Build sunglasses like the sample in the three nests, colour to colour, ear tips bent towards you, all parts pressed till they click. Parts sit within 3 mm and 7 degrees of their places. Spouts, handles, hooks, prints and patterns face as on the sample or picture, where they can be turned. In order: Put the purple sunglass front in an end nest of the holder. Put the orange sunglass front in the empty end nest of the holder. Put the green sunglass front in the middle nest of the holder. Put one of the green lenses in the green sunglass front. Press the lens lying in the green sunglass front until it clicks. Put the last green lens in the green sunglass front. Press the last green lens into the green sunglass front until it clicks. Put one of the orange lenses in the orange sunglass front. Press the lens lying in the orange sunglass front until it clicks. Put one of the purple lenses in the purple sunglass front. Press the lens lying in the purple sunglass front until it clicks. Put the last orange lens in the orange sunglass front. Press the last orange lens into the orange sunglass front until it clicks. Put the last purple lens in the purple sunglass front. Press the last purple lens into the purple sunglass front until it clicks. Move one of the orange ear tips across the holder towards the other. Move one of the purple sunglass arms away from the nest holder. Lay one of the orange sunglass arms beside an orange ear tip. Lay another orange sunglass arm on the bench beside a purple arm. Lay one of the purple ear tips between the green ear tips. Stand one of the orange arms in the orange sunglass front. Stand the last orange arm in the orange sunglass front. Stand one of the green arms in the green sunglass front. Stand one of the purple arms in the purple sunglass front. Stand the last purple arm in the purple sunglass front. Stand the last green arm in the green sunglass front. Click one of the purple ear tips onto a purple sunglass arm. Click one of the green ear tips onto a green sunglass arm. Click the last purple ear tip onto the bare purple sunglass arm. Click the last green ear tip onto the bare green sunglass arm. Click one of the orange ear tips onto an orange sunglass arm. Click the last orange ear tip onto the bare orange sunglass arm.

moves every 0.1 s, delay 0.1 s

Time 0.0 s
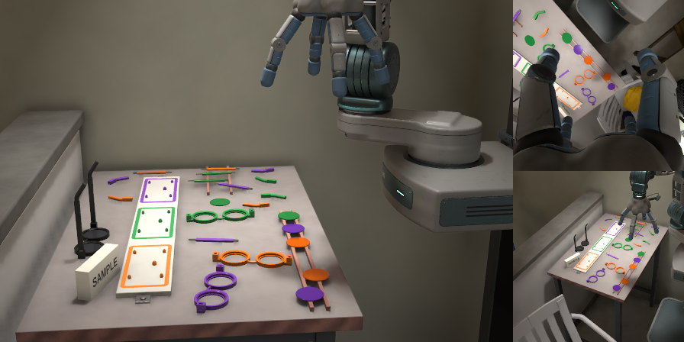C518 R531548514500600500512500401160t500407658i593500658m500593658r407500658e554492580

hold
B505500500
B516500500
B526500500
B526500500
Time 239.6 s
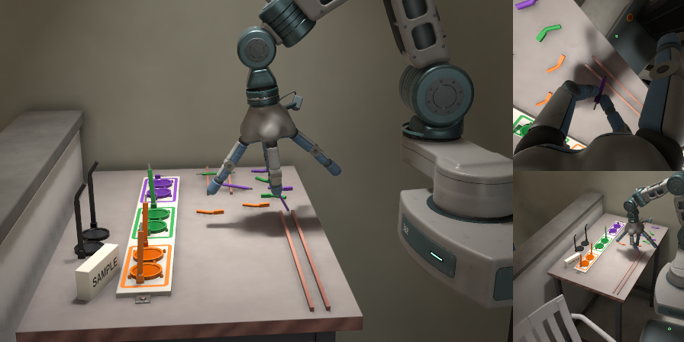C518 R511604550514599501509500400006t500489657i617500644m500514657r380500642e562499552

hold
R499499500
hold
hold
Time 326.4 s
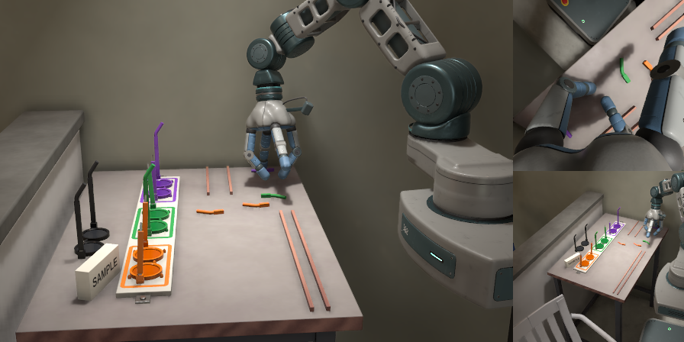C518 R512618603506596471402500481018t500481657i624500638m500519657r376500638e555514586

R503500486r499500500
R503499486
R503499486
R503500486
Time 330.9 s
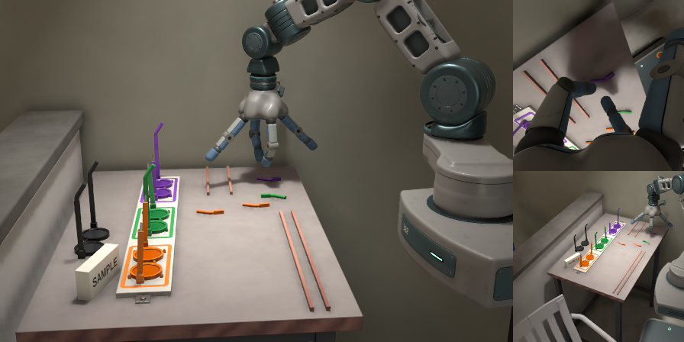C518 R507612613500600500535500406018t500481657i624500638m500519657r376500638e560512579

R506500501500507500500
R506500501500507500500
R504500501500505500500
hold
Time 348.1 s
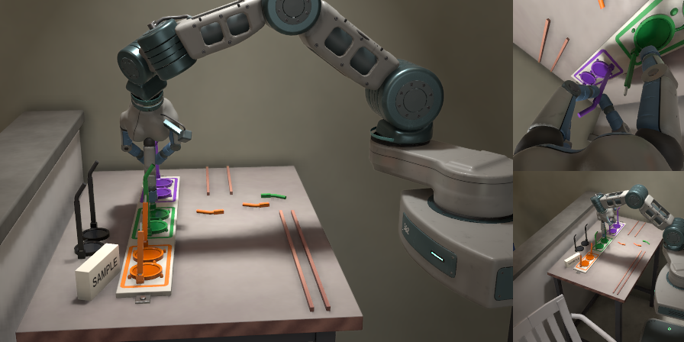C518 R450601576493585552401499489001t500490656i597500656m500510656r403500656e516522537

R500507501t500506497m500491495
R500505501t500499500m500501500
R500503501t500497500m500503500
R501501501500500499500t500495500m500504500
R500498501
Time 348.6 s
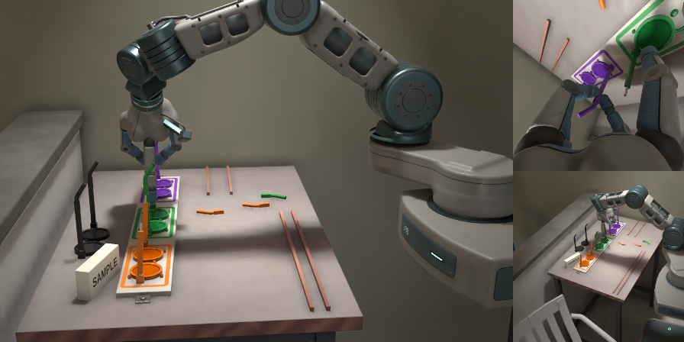C518 R450601576494585552401500489007t500487656i597500656m500513656r403500656e516522537

R500496500
Rt500498501i512500493m500503501r488500493
R500499500t500498501i515500491m500503501r485500491
Rt500497501i518500489r485500491
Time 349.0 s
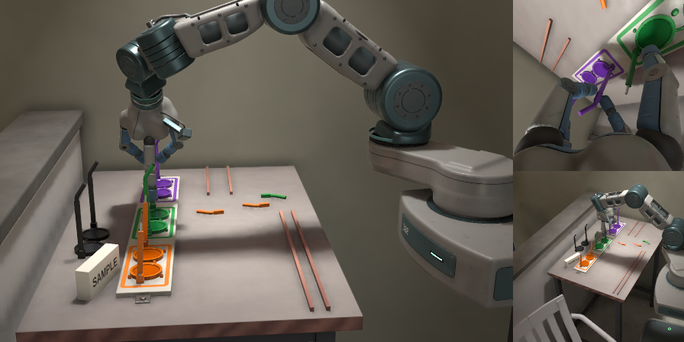C518 R450600576494585552401500489014t500484657i605500652m500517657r395500652e516522537

Ri514500490r486500490
Ri511500492r489500492
R500500500500497500500i509500493m500501500r491500493
R501499498500490500500i506500495r494500495
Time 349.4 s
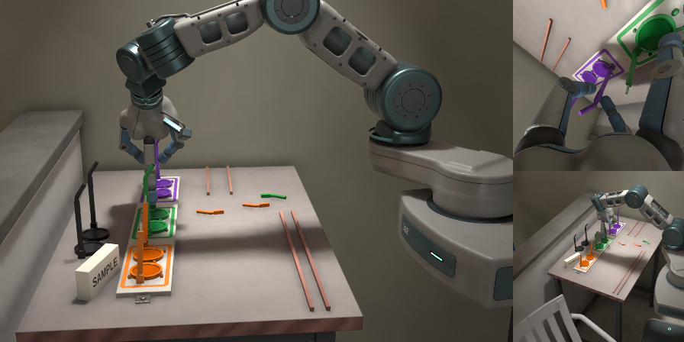C518 R450600576493585552401500488017t500481657i621500641m500518657r381500642e516521537

R504495495500482500500r495500496
R508488489500475500500
R512483486497472499500
R516481489492472496500
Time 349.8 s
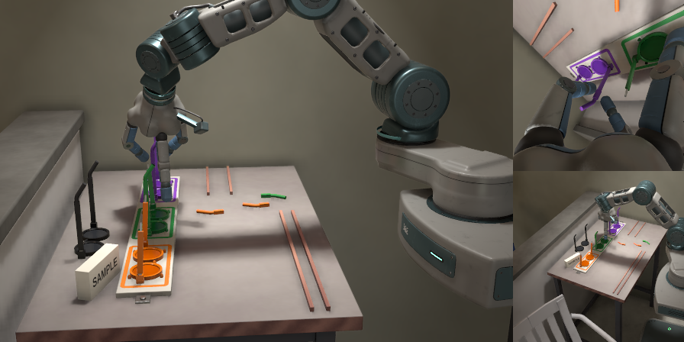C518 R452596572478586547410500457018t500481657i624500638m500518657r376500638e530513541

R519481494489474493500
R521481497487475490500
R523486499488484490500
R527494504489502492500
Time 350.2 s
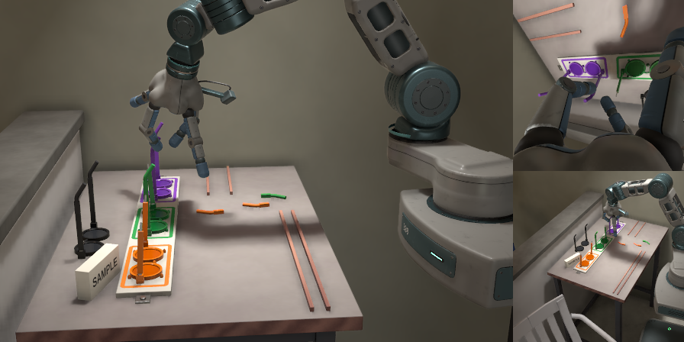C518 R461589570476594525429500430018t500481657i624500638m500518657r376500638e543506550

R528503507491519494500
R526509509494529496500e502503505
R524511509496532497500e500505504
R523512509496533498500
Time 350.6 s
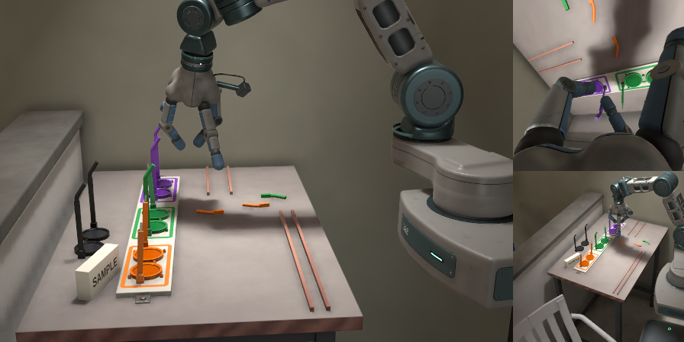C518 R472592573490597521409500459018t500481657i624500638m500518657r376500638e546506552

R523512509496533498500
R523512510496533499500
R524511510496532500500
R524511510496532500500
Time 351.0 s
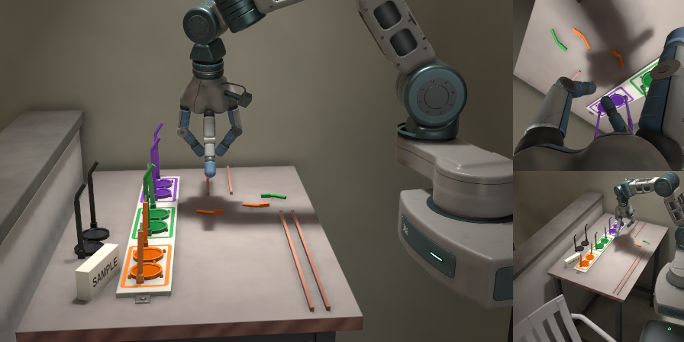C518 R482597577500598518400499505018t500481657i624500638m500518657r376500638e547506555

R524512509496532500500
R523512509496532501500
R524511510496533502500
R525511510496533502500
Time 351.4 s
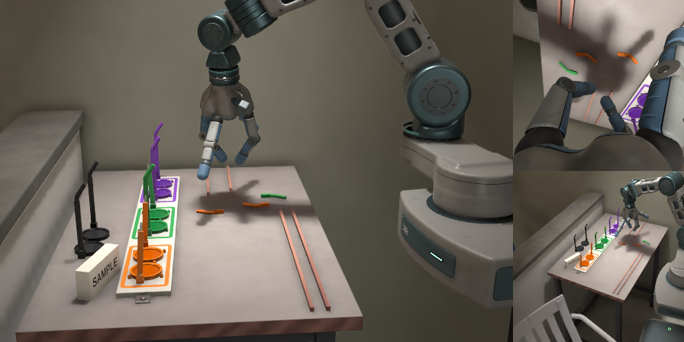C518 R492601580506599511413500550018t500481657i624500638m500518657r376500638e551506559

R525512510496532503500e518501513
R524512509497532503500
R525511509497533503500
R524511509497533503500
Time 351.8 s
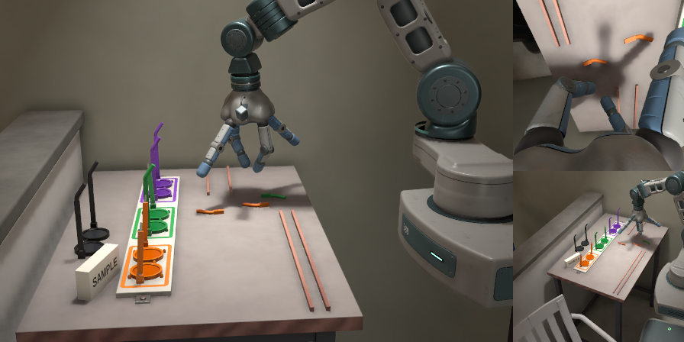C518 R502606584505600504445500584018t500481657i624500638m500518657r376500638e559505564

R524511509498531503500
R523510509499528504500
R518508506499523503500
R513505504499517502500
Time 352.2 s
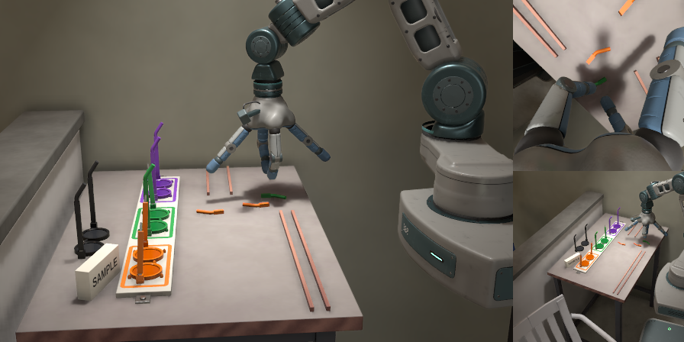C518 R511611587501600500483500599018t500481657i624500638m500518657r376500638e565504566

R508503503500510501500
hold
R501501500500501500500
hold
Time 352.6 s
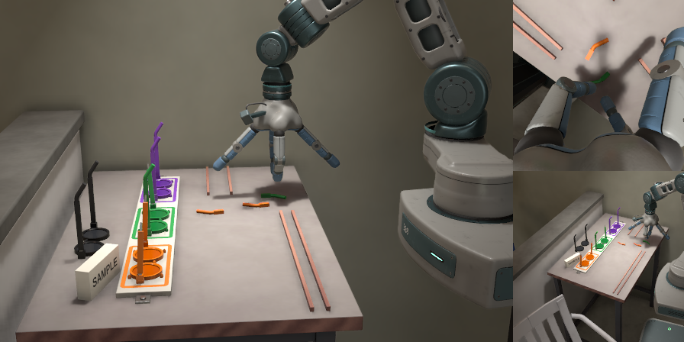C518 R513612588500600500492500600018t500481657i624500638m500518657r376500638e567503566

hold
hold
R495508500
R491517499
R490520498
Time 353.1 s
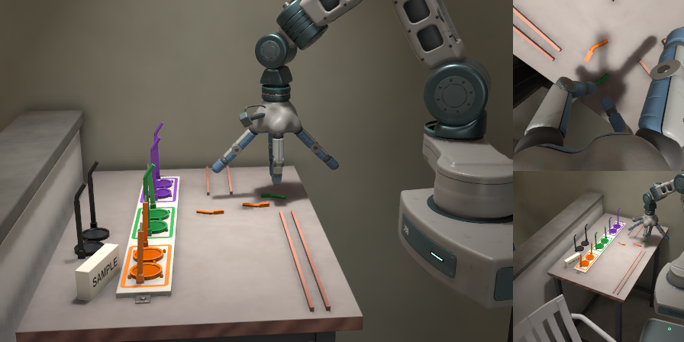C518 R512615588500600500492500600018t500481657i624500638m500518657r376500638e564505567

R492517499
R495514500
R498512500
R500507499
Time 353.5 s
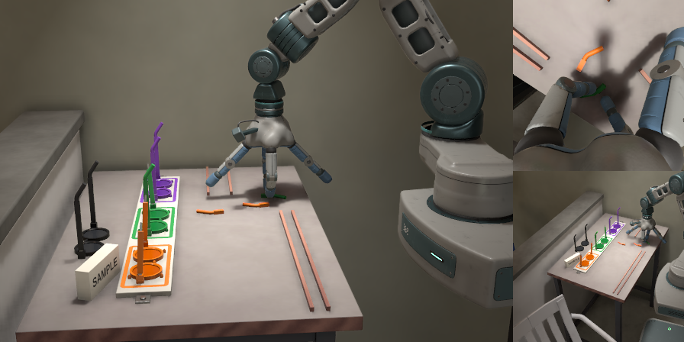C518 R509621588500600500492500600018t500481657i624500638m500518657r376500638e559507568

hold
hold
Rt500504501m500496501
hold
Rt500504500m500496500
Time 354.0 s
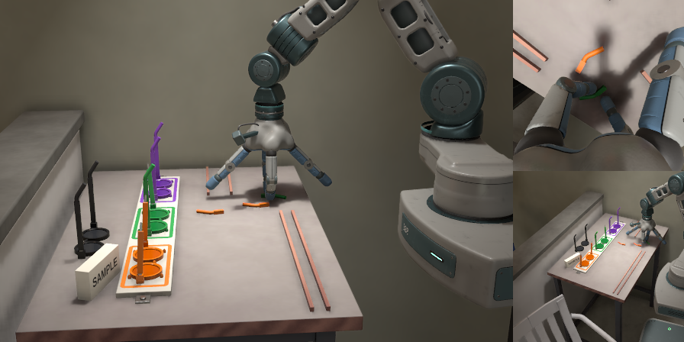C518 R509622587500600500492500600015t500483658i624500638m500517658r376500638e559507568

Rt500506500m500494500
Rt500506500m500494500
Rt500505500
Rt500501499m500498499
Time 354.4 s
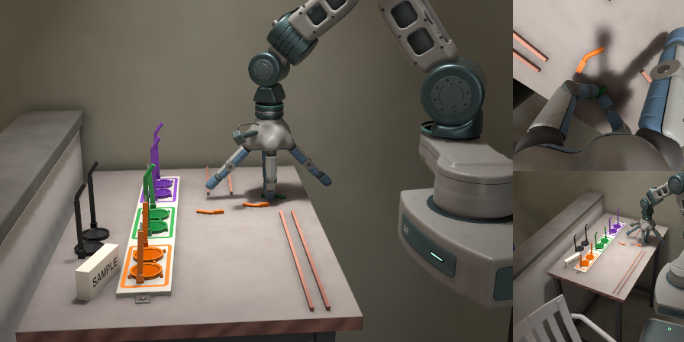C518 R509622587500600500492500600004t500489658i624500638m500512658r376500638e559507568

Rt500503498i499500501m500496497r502500502
Ri497500503r504500503
Ri496500503m500495498r504500504
Ri496500503r504500503
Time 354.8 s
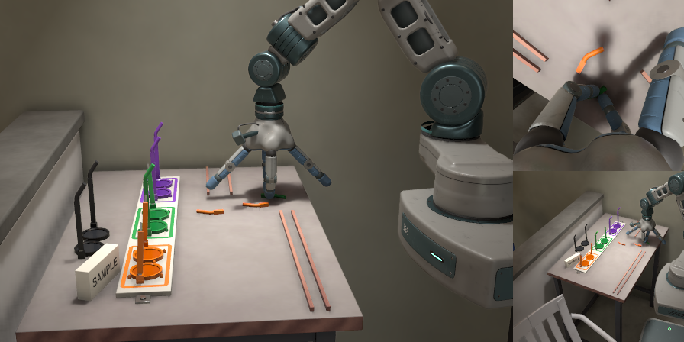C518 R509622587500600500492500600003t500490657i622500640m500511657r378500640e559507568

Ri497500503r506500505
Ri495500504r504500503
Ri495500504r505500503
R500501500500498500500i497500502r503500502
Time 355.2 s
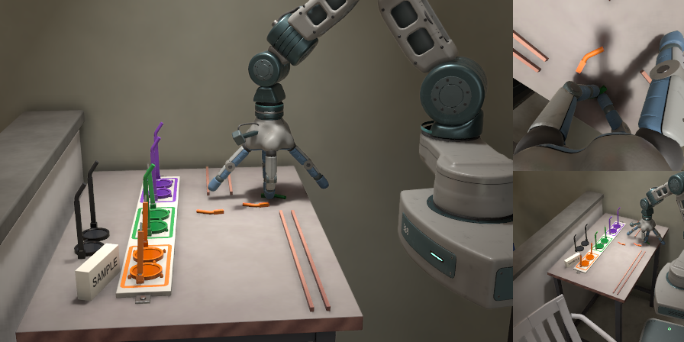C518 R509622587500600500492500600002t500489657i618500644m500511658r383500644e559507568

R501501500500495500500i498500502e502504501
R502501500500489500500
R504501500500482500500
R505501500500476500500i501500499
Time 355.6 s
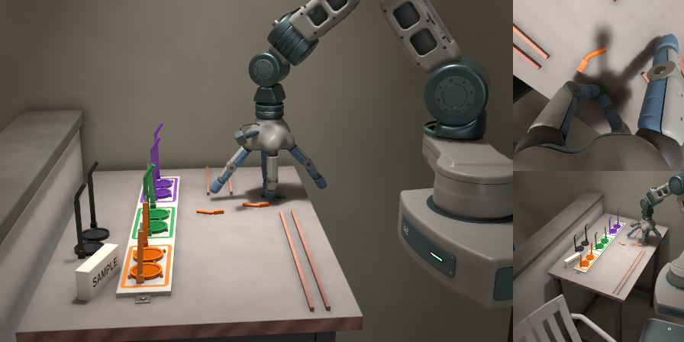C518 R510622587500600500481500598002t500489657i615500646m500511658r386500646e560508568

R506501501500471500500i504500497
R507501501500468499500
R507501501500466499500
R507501500500466499500
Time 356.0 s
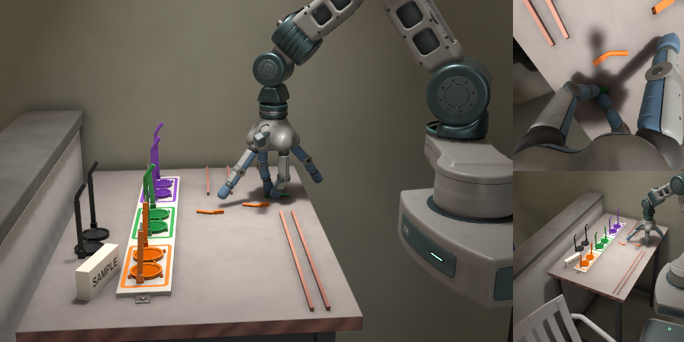C518 R512622588500600500443500582002t500490657i618500644m500511658r386500646e562507568

R507501500500466500500
R507501500500466500500
R507501500500466499500e506503500
R507501500500466499500
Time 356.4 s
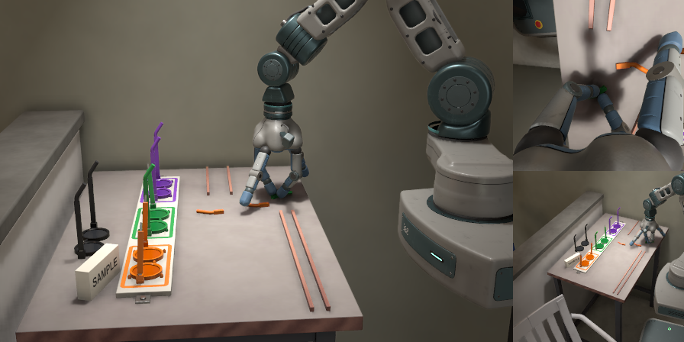C518 R514622588500600500411499546002t500490657i618500643m500511658r386500646e564507568

R507501500500466500500
R507501500500466500500
R507501500500467499500
R508501500500467499500
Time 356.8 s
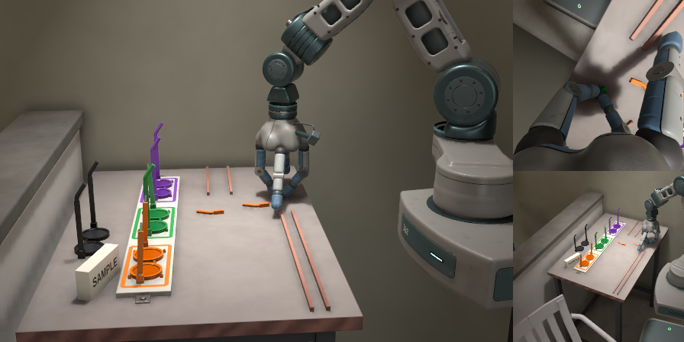C518 R517622588499600500400499499002t500490657i618500643m500511658r386500646e566507568

R507501501500466499500
R507501501500466499500
R507501500500466499500
R507501500500466500500
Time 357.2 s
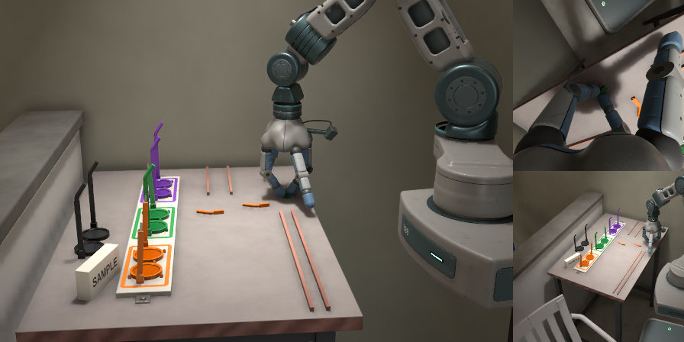C518 R519622588500600500411500454002t500490657i618500643m500511658r386500646e568506568

R508501500500466500500
R507501500500466499500e507501499
R507501500500466499500
R507501500500466500500
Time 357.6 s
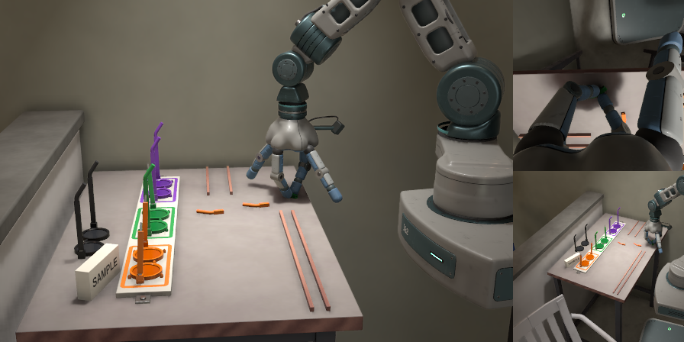C518 R522622588500600500443500418002t500490657i618500643m500511658r386500646e570507568

R507501500500466500500
R507501500500467499500
R507501501500469499500
R508501501500475500500
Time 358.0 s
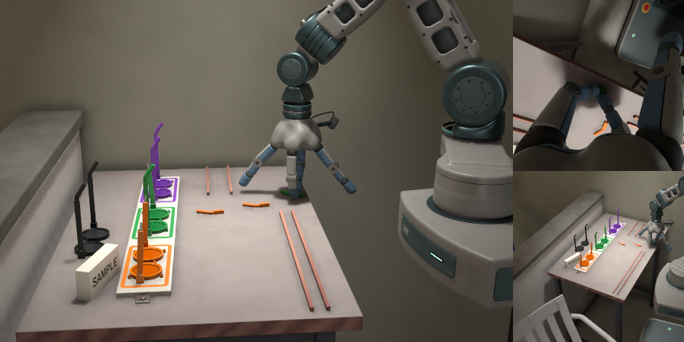C518 R524622588500600500488500401002t500490657i618500643m500511658r386500646e572506568

R511501501500484500500
R512501500500491500500
R512500501
R511500501
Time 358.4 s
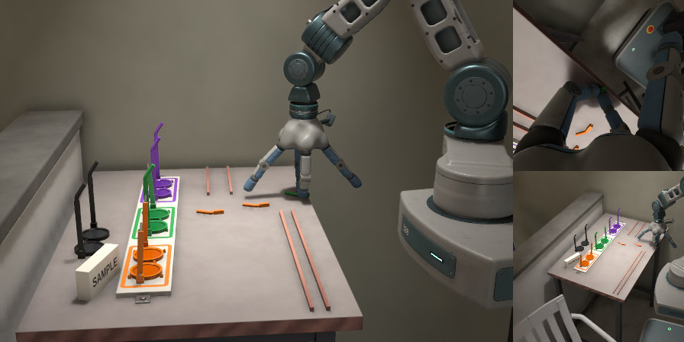C518 R528622589500600500509500400002t500489658i618500643m500511658r386500646e575505567

R508500501
hold
hold
hold
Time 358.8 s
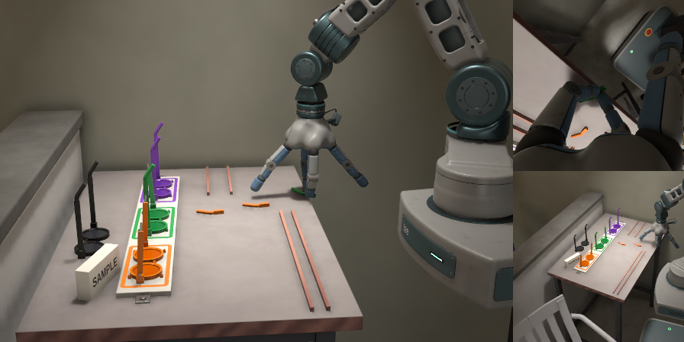C518 R531622589500600500509500400002t500490657i618500643m500511658r386500646e576504567

hold
Rt500501500m500498499
Rt500499500m500501500
Rt500498500m500502500
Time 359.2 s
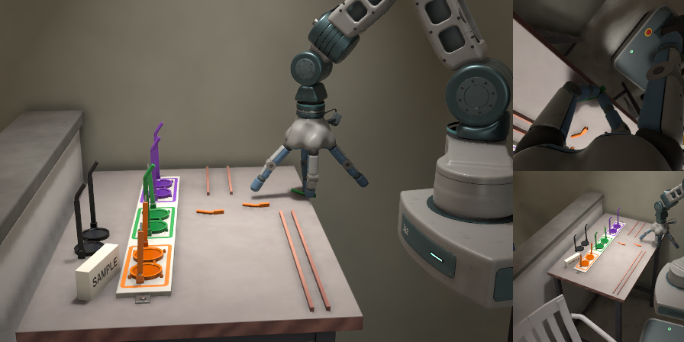C518 R531621589500600500509500400003t500489658i618500643m500511658r386500646e576504567

Rt500496500m500504500
Rt500495500i502500499m500505500r497500498
Ri503500497r494500495
Ri504500496r493500494
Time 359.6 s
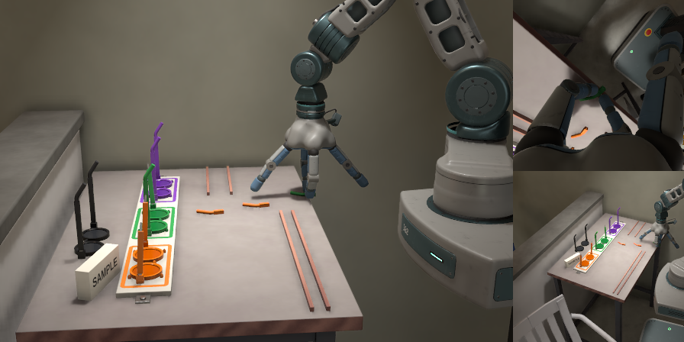C518 R531622589500600500509500400012t500484658i619500642m500516658r384500644e576505567

Ri504500496m500501500r493500495
hold
Ri502500498r497500498
R502500500
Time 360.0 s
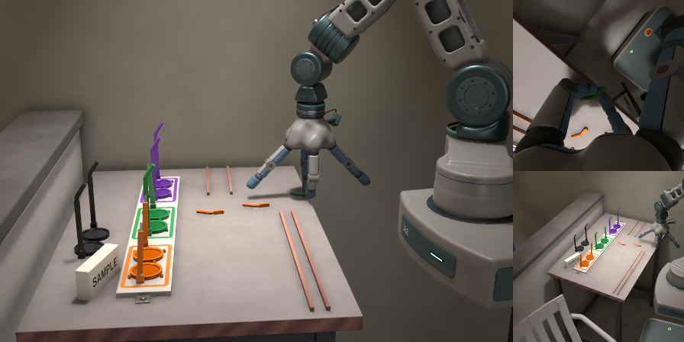C518 R531622589500600500509500400014t500483658i623500639m500516658r377500639e576505567

R506501500
R507502501
R504505501
R501505500
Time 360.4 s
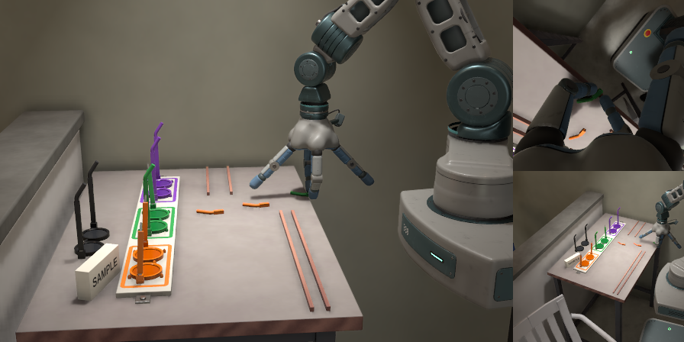C518 R533623589500600500509500400013t500484658i624500638m500516658r376500638e577504567

R500503499
hold
hold
hold
Rt500505500m500495500
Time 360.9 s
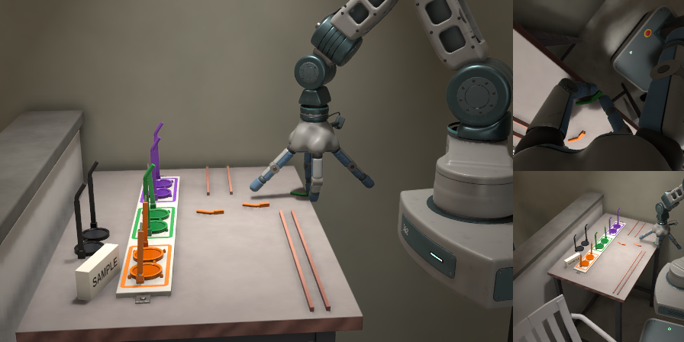C518 R533623589500600500509500400013t500484658i624500638m500516658r376500638e576505568

R500500501
Rt500506500m500495500
Rt500506500m500494500
Rt500503499m500496498
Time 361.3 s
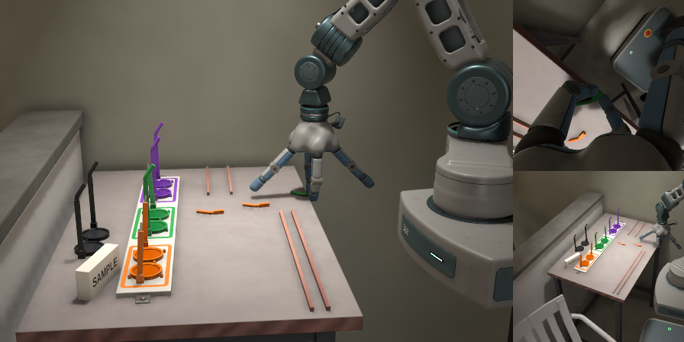C518 R533623589500600500509500400005t500488659i624500638m500513659r376500638e576505568

Rt500502498i498500502r502500502
Ri497500503r503500503
hold
hold
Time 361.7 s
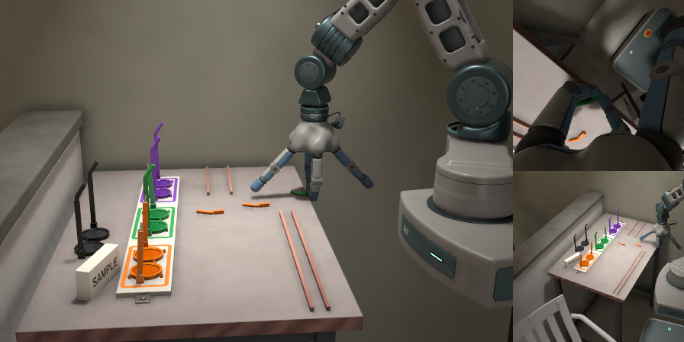C518 R533623589500600500509500400005t500488658i621500641m500512658r379500641e576505568

hold
R501502500500500504500i499500501r501500501
R502505500499500508500
R502507500499500509500t500501499
R501508500499500508500e510505503
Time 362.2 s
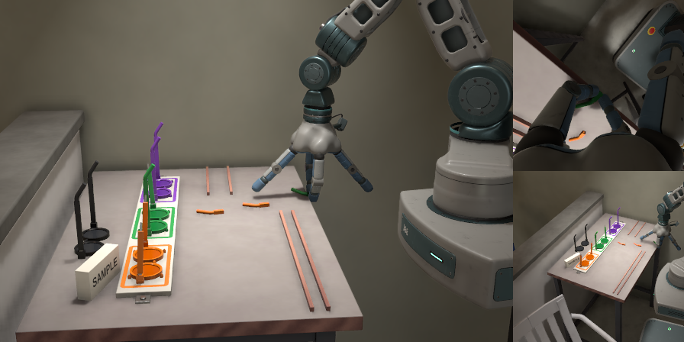C518 R533625589493600499509500400005t500488658i620500641m500512658r380500642e580505568

R500507499499500506500
R501504499500500504500m500498499
R500504500500500503500
R500504500500500504500
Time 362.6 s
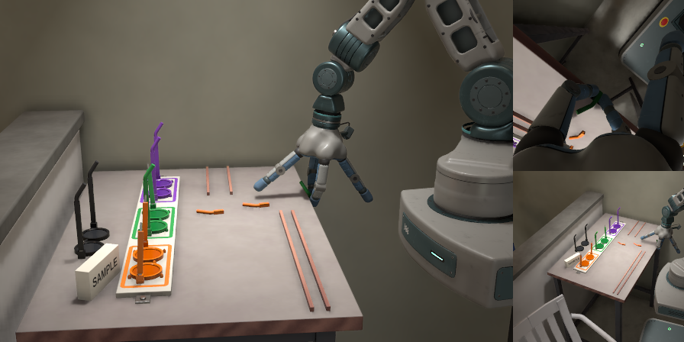C518 R533627589485599499509500400005t500488657i620500642m500512657r380500642e582506569

R501503500
hold
hold
hold
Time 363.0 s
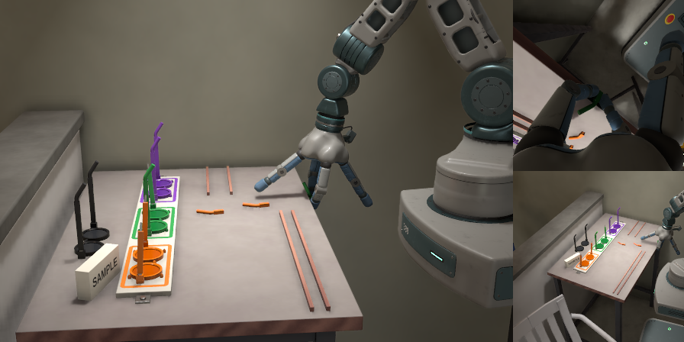C518 R533628589482598499509500400005t500488657i620500642m500512658r380500642e582506569

R500493500500500498500
R500484500500500495500
R498473500500500494500
R495468500501501493500
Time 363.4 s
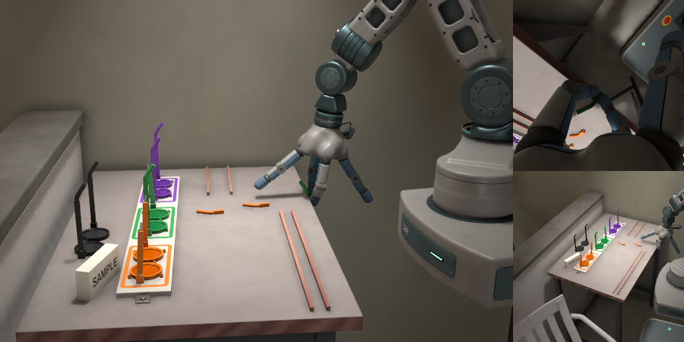C518 R533624589486599499509500400005t500488657i620500642m500512658r380500642e584504567

R486472499500504495500
R473479497500507497500
R460481494500511499500
R450478490500515501500
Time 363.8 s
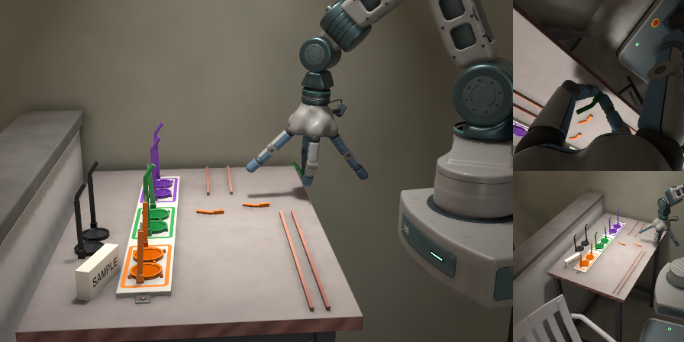C518 R526613588492600500502500400005t500488657i620500642m500512658r380500642e580502565

R445476485501517505500
R444477481502517509500
R444477477502517512500e487502489
R445478475503517513500
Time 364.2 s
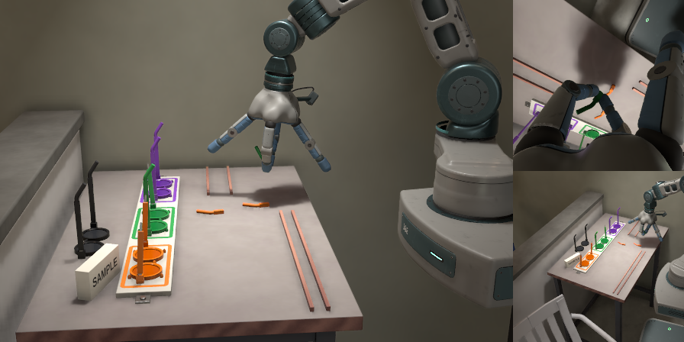C518 R503603582484599504478501403005t500488657i620500642m500512658r380500642e572502562

R446478474505517514500
R444479473506517514500
R444479473507517513500
R445479474507516513500
